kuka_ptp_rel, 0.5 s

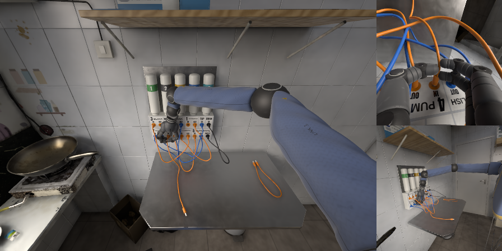R joints 97 1 -102 71 -65 9 59, 871 252 199, 10 25 -96, -24 94 22, 0, tips 0 -12 158, 15 10 160, -15 9 159. Torso joints 714. Base. Head 7 31. Camera 141 9 773, 85 11 -51, 13 -99 0

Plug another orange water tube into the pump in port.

PTP_REL {A1 0.56, A2 0.43, A3 -0.64, A4 1.71, A5 0.74, A6 0.06, A7 1.35}
GRIP(0.5)
SET_thumb({thumb_x 0.0, thumb_y -2.9, thumb_z 0.9})
SET_index({index_x 0.0, index_y 3.5, index_z 1.1})
SET_middle({middle_x 0.0, middle_y 4.4, middle_z 0.8})
